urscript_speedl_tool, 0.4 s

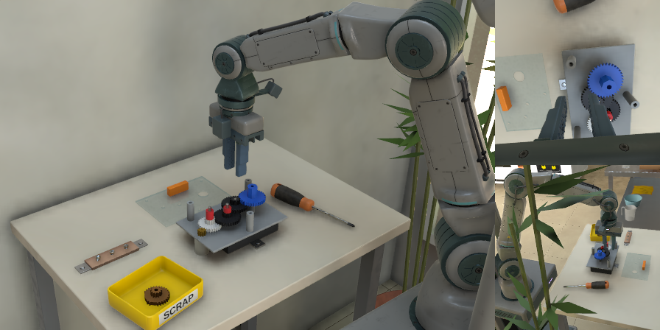R -9 638 1129, 0 100 -1, 64 -1 -77, 26. Camera 1617, 1 49 87, 100 -2 0

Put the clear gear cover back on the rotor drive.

speedl(in_tool([-0.046, -0.213, 0.064, 0.00, 0.00, 0.00]), a=5)
rq_move(195)
